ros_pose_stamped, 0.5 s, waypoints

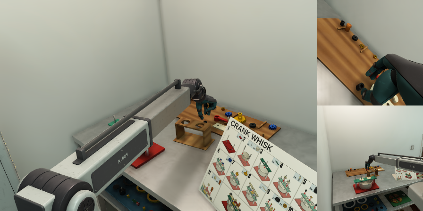R 823 426 929, 0 0 -100, 94 34 0, 30, tips 15 25 122, 24 70 123, 6 71 123, -9 31 79, -18 32 70. Base. Camera 12 -619 1701, 42 78 -47, 84 -53 -11
pose: {position: {x: 0.8228, y: 0.4258, z: 0.9287}, orientation: {x: -0.576, y: -0.818, z: 0.001, w: 0.001}}
gripper: {position: 0.0304}
thumb: {thumb_x: 0.0150, thumb_y: 0.0249, thumb_z: 0.1218}
index: {index_x: 0.0237, index_y: 0.0700, index_z: 0.1229}
middle: {middle_x: 0.0065, middle_y: 0.0705, middle_z: 0.1227}
ring: {ring_x: -0.0089, ring_y: 0.0314, ring_z: 0.0785}
little: {little_x: -0.0183, little_y: 0.0323, little_z: 0.0704}
base: {forward: 0.0000, left: 0.0000, turn_left: 0.000}

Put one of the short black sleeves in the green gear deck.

pose: {position: {x: 0.8240, y: 0.4250, z: 0.8877}, orientation: {x: -0.576, y: -0.818, z: 0.001, w: -0.003}}
thumb: {thumb_x: 0.0151, thumb_y: 0.0247, thumb_z: 0.1219}
index: {index_x: 0.0237, index_y: 0.0709, index_z: 0.1234}
middle: {middle_x: 0.0065, middle_y: 0.0706, middle_z: 0.1226}
ring: {ring_x: -0.0091, ring_y: 0.0314, ring_z: 0.0783}
little: {little_x: -0.0181, little_y: 0.0321, little_z: 0.0706}
base: {forward: -0.0001, left: -0.0001, turn_left: 0.000}
